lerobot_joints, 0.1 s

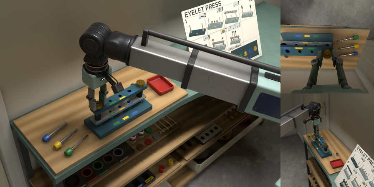R joints -30 94 129 129 0 -94 -154, 673 353 134, 0 0 -100, -6 100 0, 27. Torso joints 641. Camera 59 795 842, 53 -54 -66, -67 -74 7
{"j1.pos": -29.5, "j2.pos": 94.1, "j3.pos": 129.0, "j4.pos": 129.0, "j5.pos": -0.1, "j6.pos": -94.1, "j7.pos": -153.9, "grip.pos": 28, "t1.pos": 641.2}

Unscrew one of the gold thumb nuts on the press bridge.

{"j1.pos": -29.5, "j2.pos": 94.1, "j3.pos": 128.8, "j4.pos": 128.8, "j5.pos": -0.1, "j6.pos": -94.0, "j7.pos": -167.1, "grip.pos": 19, "t1.pos": 641.2}
